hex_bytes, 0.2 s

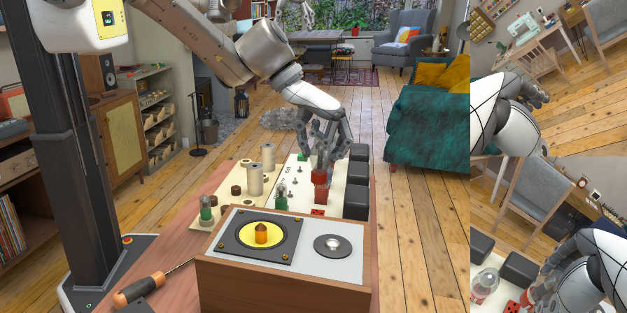R 154 279 638, 0 100 0, 91 0 -42, 34, tips 14 25 134, 26 75 136, 7 76 135, -11 46 60. L 187 91 1267, 0 100 0, -100 0 9, 104, tips 9 10 133, 25 -112 135, 7 -113 135, -11 -113 131. Camera 488, -2 40 92, 100 5 0

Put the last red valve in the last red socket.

7FF7FF8AC7F68007ADCF88008008008008008008008008008008008007FC7FF801800800800000800800800800800800800800800800800800
